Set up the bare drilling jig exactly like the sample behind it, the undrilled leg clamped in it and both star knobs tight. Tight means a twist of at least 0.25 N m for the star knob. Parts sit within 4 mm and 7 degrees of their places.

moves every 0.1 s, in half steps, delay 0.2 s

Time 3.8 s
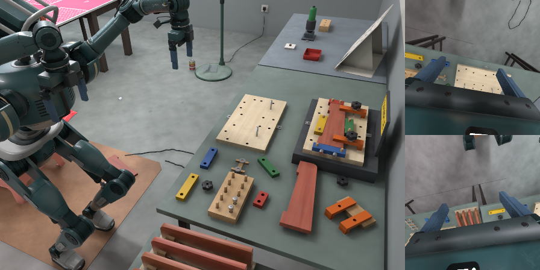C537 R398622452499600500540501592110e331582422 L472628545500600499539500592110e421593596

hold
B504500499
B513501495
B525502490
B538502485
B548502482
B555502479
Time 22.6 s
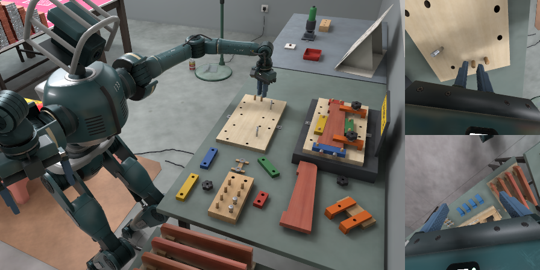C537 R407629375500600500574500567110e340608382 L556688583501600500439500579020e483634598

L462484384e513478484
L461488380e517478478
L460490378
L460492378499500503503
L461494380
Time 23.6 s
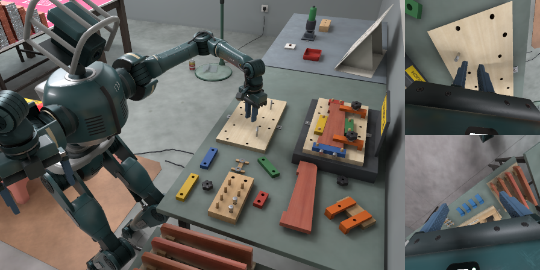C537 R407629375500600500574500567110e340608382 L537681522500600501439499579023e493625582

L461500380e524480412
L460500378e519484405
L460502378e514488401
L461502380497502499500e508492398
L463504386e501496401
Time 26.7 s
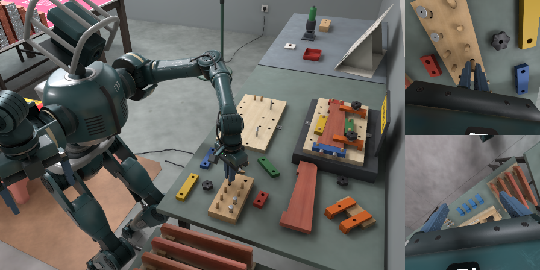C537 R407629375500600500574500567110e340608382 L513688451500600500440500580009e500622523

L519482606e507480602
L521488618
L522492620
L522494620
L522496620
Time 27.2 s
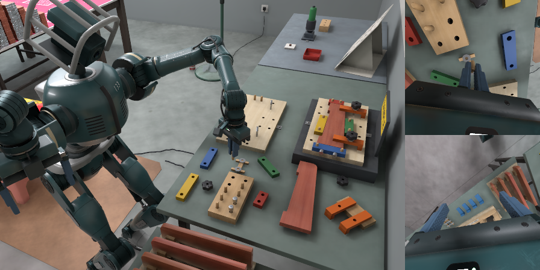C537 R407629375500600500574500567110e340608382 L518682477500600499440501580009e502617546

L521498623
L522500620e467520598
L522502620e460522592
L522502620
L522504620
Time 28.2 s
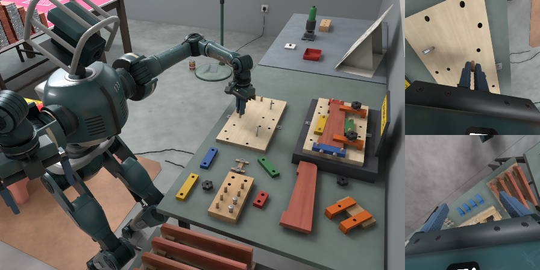C537 R407629375500600500574500567110e340608382 L529684542500600499440501580009e482633598

L511520551
L507522536
L503514518
L502504506500498500500
hold
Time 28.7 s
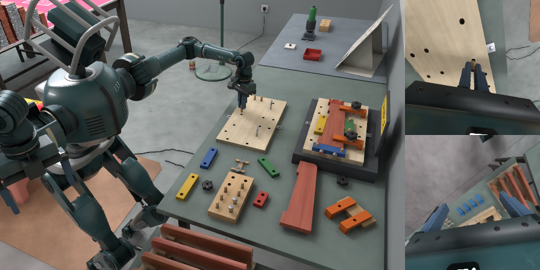C537 R407629375500600500574500567110e340608382 L532688558500600500440500580009e475639605

hold
L499506498502500499500
L497514499
L498518501
L498518501
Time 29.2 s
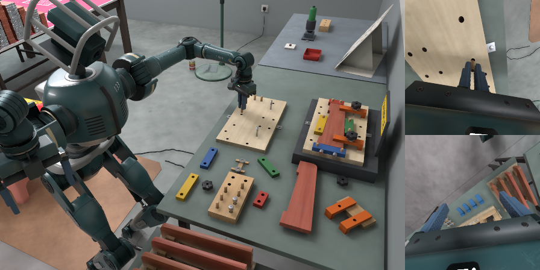C537 R407629375500600500574500567110e340608382 L532689558500600500439500579009e475639605

L500518500
L502516499
L500512500
L499506498500500500511
L499504498
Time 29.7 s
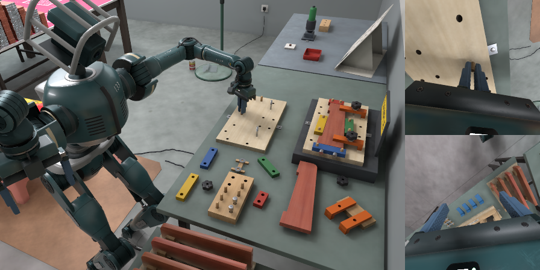C537 R407629375500600500574500567110e340608382 L532694558500600501439500579009e474640606

hold
hold
L501496502
L501480502
L500462496
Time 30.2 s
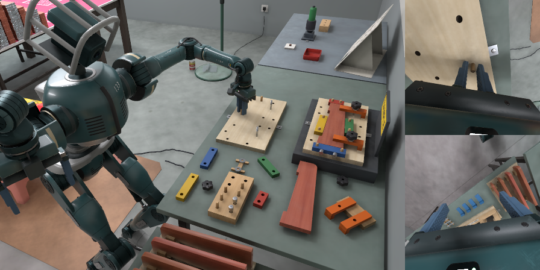C537 R407629375500600500574500567110e340608382 L532695558500600501439500579020e474640606

L497458475
L496464450
L495472419e538464464
L491478392e549450449
L490482379e553446437
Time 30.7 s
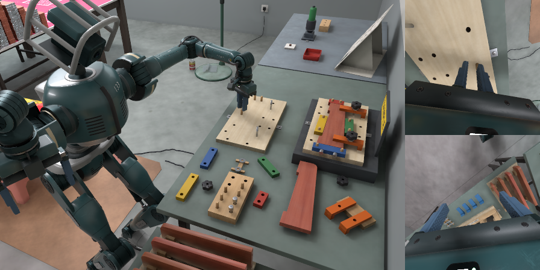C537 R407629375500600500574500567110e340608382 L531686550500600501439500579020e477637603

L491488375498500501503
L491490375
L489492376
L488494374e541464401
L490496373
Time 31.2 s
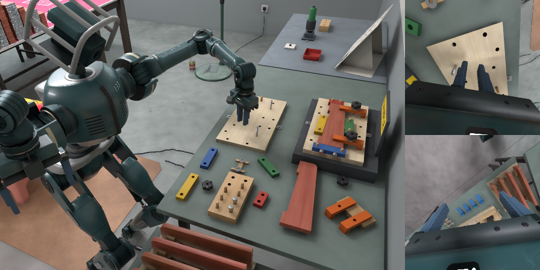C537 R407629375500600500574500567110e340608382 L529681517500600501439499579023e492624585

L491496375
L491498375
L490500373
L491502375e505496383
L491504381e496500384
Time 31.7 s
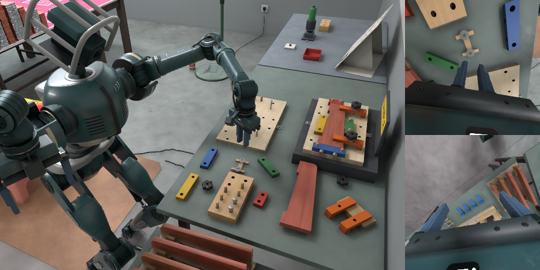C537 R407629375500600500574500567110e340608382 L526680482500600501439499579023e501618555

L492508390
L494510406
L497512424499502498500
L498518445
L498520462
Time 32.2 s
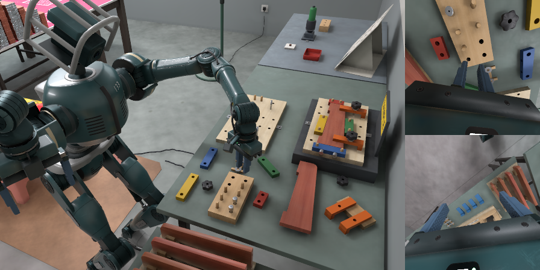C537 R407629375500600500574500567110e340608382 L524682452500600501439499579023e500619524

L499514481
hold
L503500501
hold
hold
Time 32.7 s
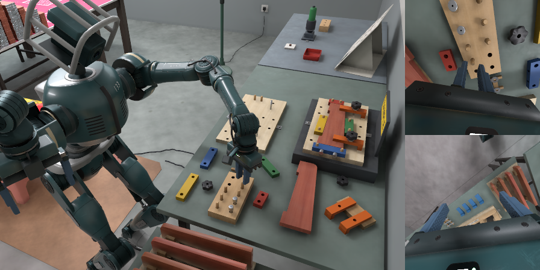C537 R407629375500600500574500567110e340608382 L523685445500600500440500580023e498623515

L501508502
L501518504
L501522504
L500520500498500501500
L499522498
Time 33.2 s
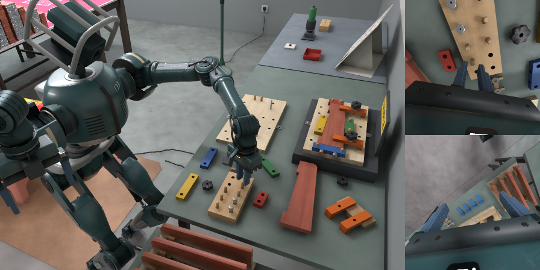C537 R407629375500600500574500567110e340608382 L524688446500600500440500580023e498624515

L500526500500500500477
L500518500
hold
hold
hold
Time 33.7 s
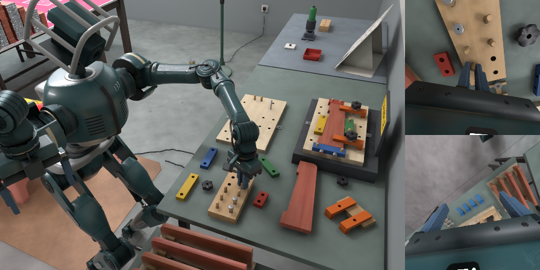C537 R407629375500600500574500567110e340608382 L524693445500600500440500580010e499627515

hold
L500496500
L500480500
L502460506
L508446527
L517442556
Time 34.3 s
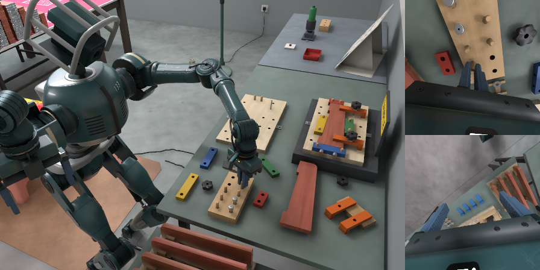C537 R407629375500600500574500567110e340608382 L524690446500600500440500580009e498626515

L528450586e514464580
L532464608
L535476615
L536484617
L537490619
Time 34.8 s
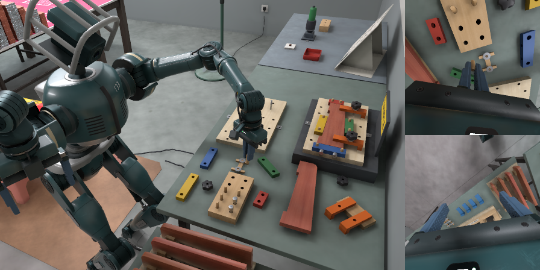C537 R407629375500600500574500567110e340608382 L530677467501600499440501580009e501617533

L535494619
L535496619e487504589
L537500619e483506584
L537502619e481514578
L537506619e478518572
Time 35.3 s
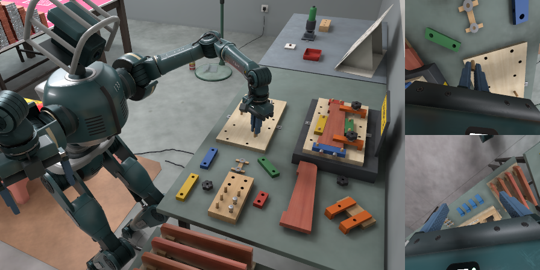C537 R407629375500600500574500567110e340608382 L540675499500600499440501580009e500618561

L537508619
L536512617
L534518611
L530524602
L526530584
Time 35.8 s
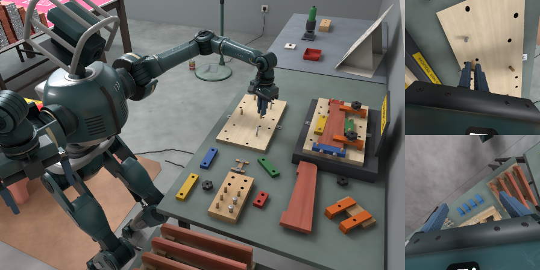C537 R407629375500600500574500567110e340608382 L550678532500600499440501580009e494623581

L519534566
L512536543
L509534522
L503520507
L501506502
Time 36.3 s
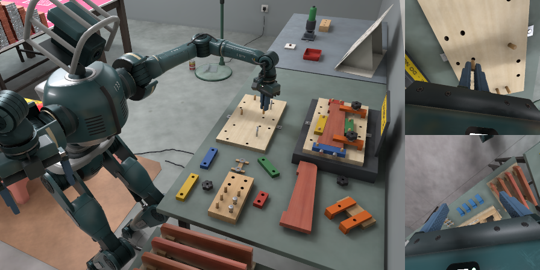C537 R407629375500600500574500567110e340608382 L555687551500600500440500580009e490629588

hold
hold
L497508499
L497516497
L497518499
L500518500
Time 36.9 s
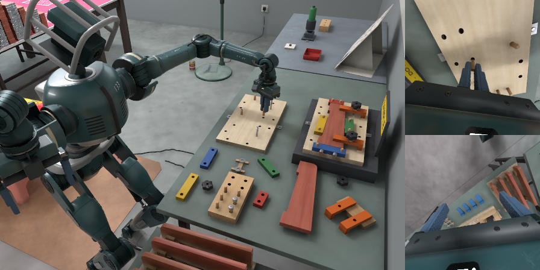C537 R407629375500600500574500567110e340608382 L555689551500600500440500580009e490630589

L500518500
L499518498501500502500e502496495
L499514498
L499506498500500500511
hold
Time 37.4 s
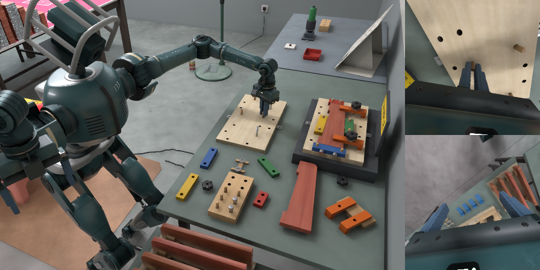C537 R407629375500600500574500567110e340608382 L555694551500600500440500580009e490631588

hold
hold
L501496502
L501480502
L499464496
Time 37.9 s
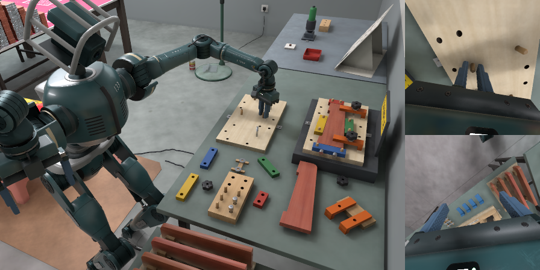C537 R407629375500600500574500567110e340608382 L555695551500600500440500580020e491631588

L492456479
L482454460
L472462432
L462470405
L455480393e518474463
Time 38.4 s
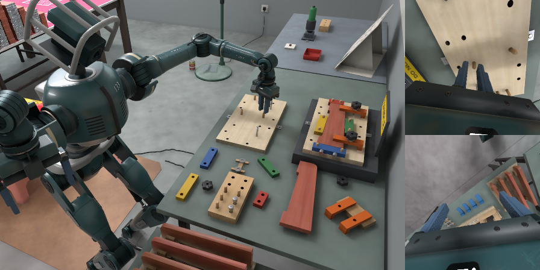C537 R407629375500600500574500567110e340608382 L553686546500600500440500580020e490629588

L454488391501498502503
L454490391
L454494391
L454496391
L454496391e519478431
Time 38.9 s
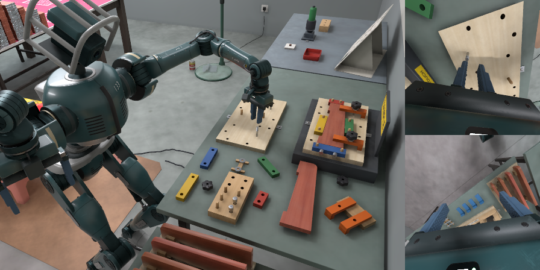C537 R407629375500600500574500567110e340608382 L541680518500600501439499579023e496623577

L454498389e516476423
L455498389e512480418
L454502391
L454502391
L454504391
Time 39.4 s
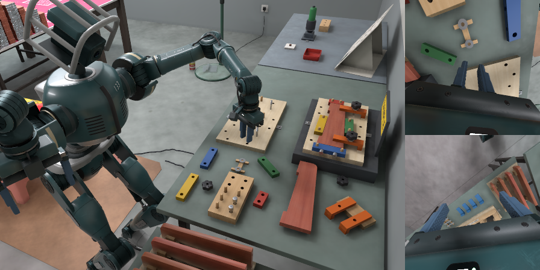C537 R407629375500600500574500567110e340608382 L529679488500600501439499579023e501617556

L457506392
L457510399
L460510406497500499500e484502414
L467512420
L474514437
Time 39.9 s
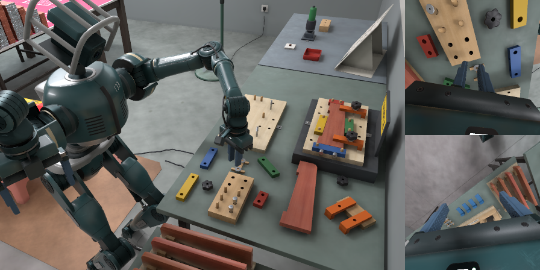C537 R407629375500600500574500567110e340608382 L516681458499600501439499579023e501617530

L480518454
L488518468
L494512485
hold
hold
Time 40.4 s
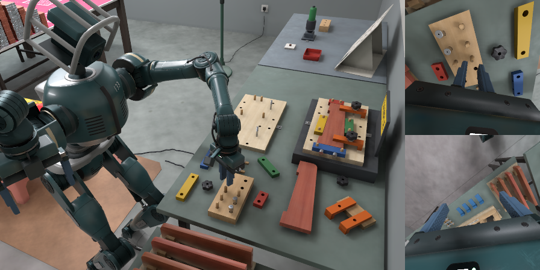C537 R407629375500600500574500567110e340608382 L510685442500600500439500579023e497620515

L500500500
L500502500
L500510500
L501518502
L501520502
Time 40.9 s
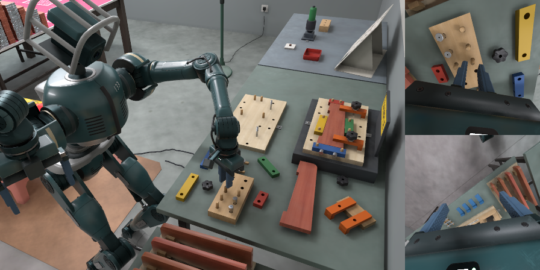C537 R407629375500600500574500567110e340608382 L510686441500600500439500579023e497620514

L500520500
L500524500
L500526500500500500477
L500516500
hold
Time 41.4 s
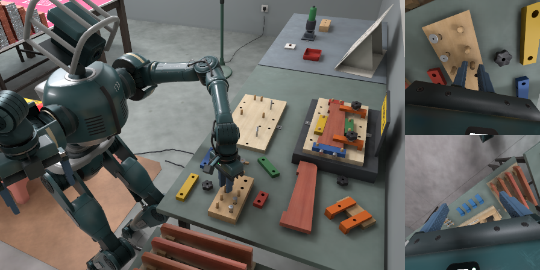C537 R407629375500600500574500567110e340608382 L510692441500600500439500579023e497623514

hold
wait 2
L500498500
L500482500
L501462504
L510444522
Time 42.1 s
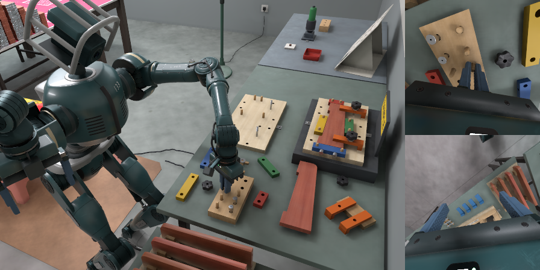C537 R407629375500600500574500567110e340608382 L510693441500600500439500579009e498624514

L520438548
L532446573e513464572
L541460596
L544470605
L548478608
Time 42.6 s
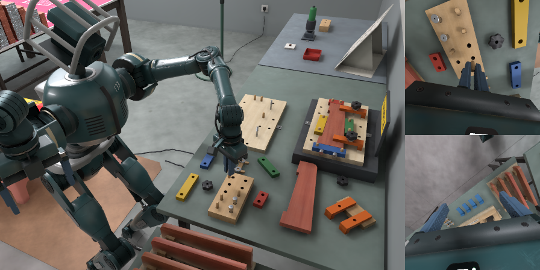C537 R407629375500600500574500567110e340608382 L514679451500600500439501579009e499616525

L548484608
L548490608
L546494611e490502587
L546496611
L546498609
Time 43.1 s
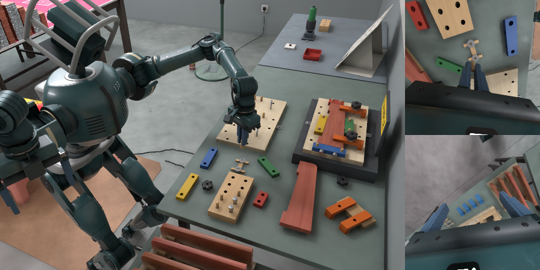C537 R407629375500600500574500567110e340608382 L527674481500600499439501579009e501616552

L548504608
L548510608502502499500
L545516607
L542524599
L539532590e486518537
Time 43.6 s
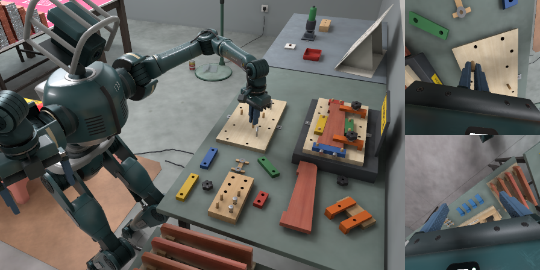C537 R407629375500600500574500567110e340608382 L539674511500600500440500580009e497620573

L530540568
L522544547500500500500
L513544529
L505536513
L500520504
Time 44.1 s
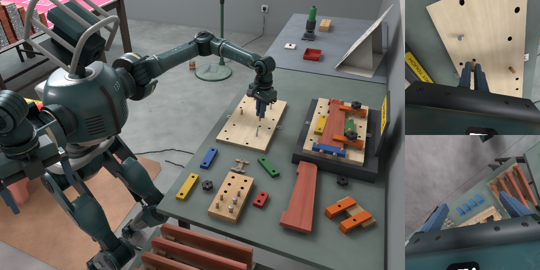C537 R407629375500600500574500567110e340608382 L548684533500600500440500580009e493626583

hold
hold
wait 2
L502506499
L502512499
L500516500
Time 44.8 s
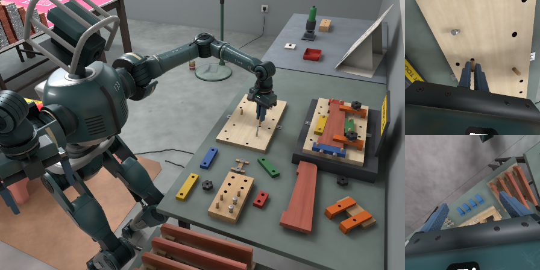C537 R407629375500600500574500567110e340608382 L549689535500600500440500580009e493628584

L500518500
L500518500
L500518500
L500512500
L500506500499500498511
